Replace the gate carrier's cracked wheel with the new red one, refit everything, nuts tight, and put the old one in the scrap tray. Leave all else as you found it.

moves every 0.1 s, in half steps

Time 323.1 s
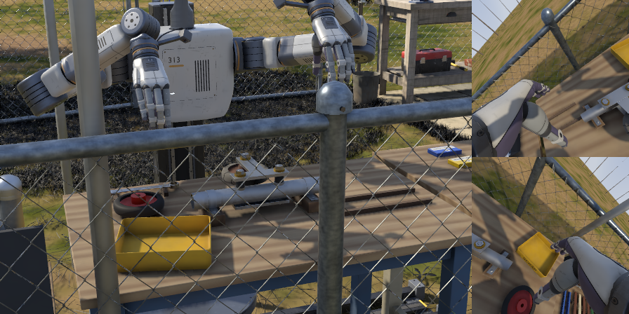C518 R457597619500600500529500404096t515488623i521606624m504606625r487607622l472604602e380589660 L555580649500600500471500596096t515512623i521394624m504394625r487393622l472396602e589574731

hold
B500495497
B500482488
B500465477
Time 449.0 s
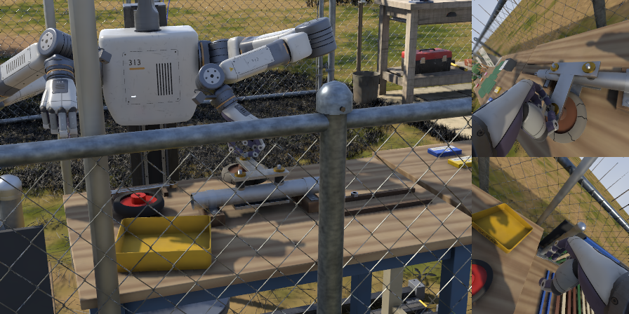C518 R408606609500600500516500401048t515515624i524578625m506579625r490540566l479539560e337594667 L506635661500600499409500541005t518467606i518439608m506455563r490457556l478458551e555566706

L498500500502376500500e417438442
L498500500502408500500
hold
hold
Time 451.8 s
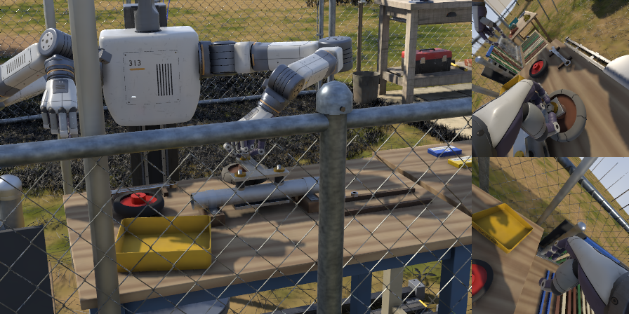C518 R408606609500600500516500401048t515515624i524578625m506579625r490540566l479539560e337595667 L506636660500600500599499515010t518471606i518435608m506457574r490460566l479461560e572582731

L496500500500630500500
L494500500500632500500e447502394
L496500502500634500500e437492393
L496498502500634500500e433484403
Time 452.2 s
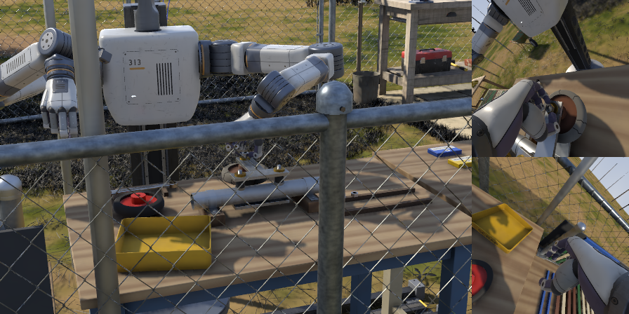C518 R408606609500600500516500401048t515515624i524578625m506579625r490540566l479539560e337594667 L505636660499600500582500442010t518471606i518435608m506457574r490460566l479461560e563583712

L498500502500634498500
L498500502500636498500e432462427
L500500502498634496500e431428439
L502498502498632496500e438414457
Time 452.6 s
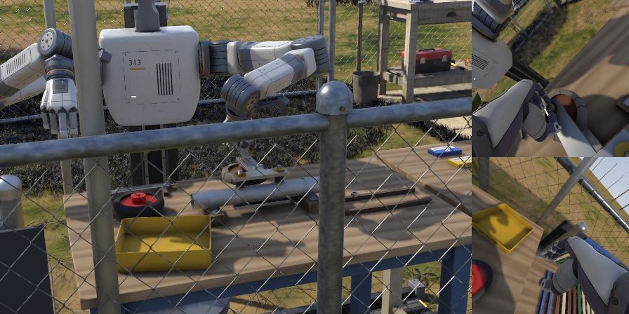C518 R408606608500600500516500401048t515515624i524578625m506579625r490540566l479539560e337594667 L505636660499600500496500400010t518471606i518435608m506457574r490460566l479461560e551577698

L502498502500612496500e451426474
L502500502502566498500
hold
L504502500500502500500
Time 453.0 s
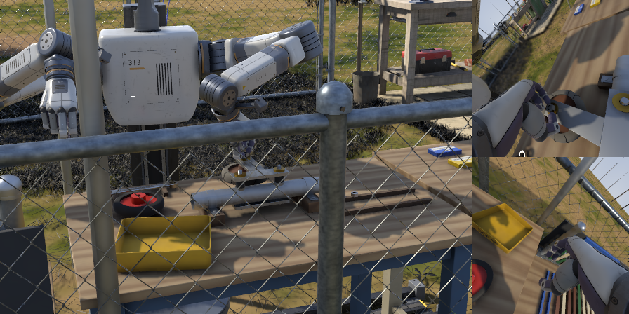C518 R408606609500600500516500401048t515515624i524578625m506579625r490540566l479539560e337594667 L505636661500600500458500409010t518471606i518435608m506457574r490460566l479461560e544568695

L502500500
Lt500495500i500505500
hold
L500500500500502500500i500505500
